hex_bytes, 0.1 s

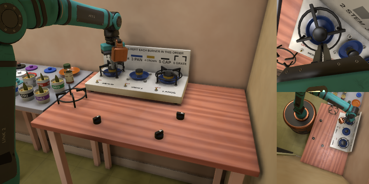R -132 413 1036, 0 100 0, 89 0 45, 6. Camera 522, -1 48 88, 100 2 0

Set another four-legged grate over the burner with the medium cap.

801801808800800800FF2
